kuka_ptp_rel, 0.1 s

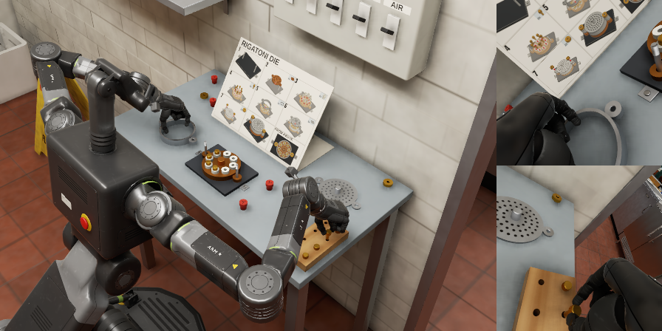R joints 130 90 -116 121 62 -73 58, 444 -440 66, 0 0 -100, 92 -39 0, 3, tips 15 33 124, 16 58 125, 6 44 70, -10 40 62, -21 40 56. L joints 126 72 -119 135 60 -57 59, 432 233 47, 3 -1 -100, -97 25 -3, 40, tips 15 -9 125, 16 -84 126, 7 -44 74, -10 -40 66, -21 -39 59. Torso joints 186. Base. Camera -430 -1054 1245, 51 54 -67, 73 -68 0

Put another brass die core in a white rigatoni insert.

R: PTP_REL {A1 -0.22, A2 -1.15, A3 0.35, A4 1.04, A5 -0.04, A6 -0.84, A7 1.98}
R: GRIP(0.0)
R: SET_middle({middle_x 0.0, middle_y 0.1, middle_z -1.5})
R: SET_ring({ring_x 0.1, ring_y 0.0, ring_z -1.6})
L: GRIP(39.9)
